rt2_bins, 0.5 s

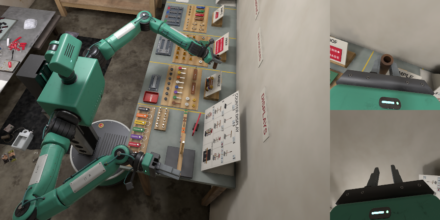R 660 -415 515, 99 -17 0, 0 0 -100, 35. L 833 461 220, 84 18 -52, 21 -98 0, 23. Base. Camera 651 -632 1299, -8 51 -85, 98 17 1

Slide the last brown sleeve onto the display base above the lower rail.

0 128 128 128 128 128 128 173 106 52 179 129 128 110 252 128 128 128
